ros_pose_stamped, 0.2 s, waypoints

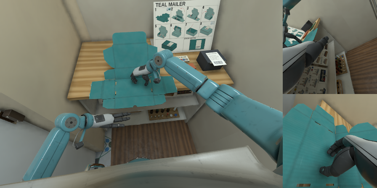R 552 -64 858, 3 -4 -100, 46 89 -2, 46, tips 15 17 124, 21 76 125, 4 78 125. L 342 111 791, 4 -13 -99, -31 94 -14, 28, tips 55 -104 74, 26 -140 101, 5 -154 102. Base. Head -8 57. Camera 122 -10 1395, 55 -8 -83, -14 -99 0
right_pose: {position: {x: 0.5520, y: -0.0643, z: 0.8579}, orientation: {x: 0.237, y: 0.971, z: -0.015, w: 0.021}}
right_gripper: {position: 0.0456}
right_thumb: {thumb_x: 0.0154, thumb_y: 0.0165, thumb_z: 0.1243}
right_index: {index_x: 0.0211, index_y: 0.0764, index_z: 0.1248}
right_middle: {middle_x: 0.0043, middle_y: 0.0778, middle_z: 0.1250}
left_pose: {position: {x: 0.3415, y: 0.1115, z: 0.7907}, orientation: {x: -0.156, y: 0.985, z: -0.068, w: 0.012}}
left_gripper: {position: 0.0279}
left_thumb: {thumb_x: 0.0553, thumb_y: -0.1041, thumb_z: 0.0742}
left_index: {index_x: 0.0261, index_y: -0.1405, index_z: 0.1008}
left_middle: {middle_x: 0.0046, middle_y: -0.1535, middle_z: 0.1020}
base: {forward: 0.0000, left: 0.0000, turn_left: 0.000}
head: {pan: -0.137, tilt: 0.987}

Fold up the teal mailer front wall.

right_pose: {position: {x: 0.5500, y: -0.0695, z: 0.8453}, orientation: {x: 0.238, y: 0.971, z: -0.020, w: 0.020}}
right_gripper: {position: 0.0466}
right_thumb: {thumb_x: 0.0155, thumb_y: 0.0162, thumb_z: 0.1244}
right_index: {index_x: 0.0209, index_y: 0.0779, index_z: 0.1251}
right_middle: {middle_x: 0.0038, middle_y: 0.0777, middle_z: 0.1250}
left_pose: {position: {x: 0.3575, y: 0.1077, z: 0.7844}, orientation: {x: -0.154, y: 0.986, z: -0.067, w: 0.011}}
left_gripper: {position: 0.0280}
left_thumb: {thumb_x: 0.0553, thumb_y: -0.1040, thumb_z: 0.0742}
left_index: {index_x: 0.0264, index_y: -0.1434, index_z: 0.0971}
left_middle: {middle_x: 0.0046, middle_y: -0.1536, middle_z: 0.1018}
base: {forward: 0.0001, left: 0.0000, turn_left: 0.000}
head: {pan: -0.134, tilt: 0.987}
